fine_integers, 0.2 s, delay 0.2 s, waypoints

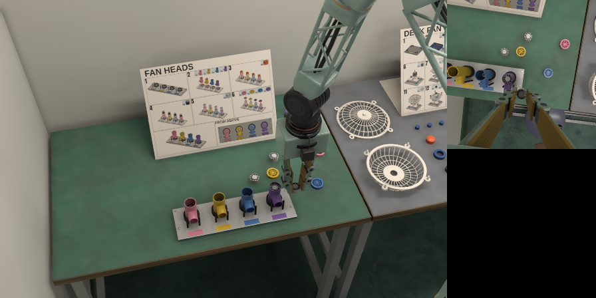R 365 -483 929, -1 0 -100, -100 1 1, 28. Base. Camera 758 382 2144, -14 -64 -75, -98 22 -1
36478,-48316,92875,22064,-22210,-131,2807,0,0,0

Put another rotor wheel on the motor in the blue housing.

46230,-50531,94875,22215,-22166,14,2310,-27,5,-5
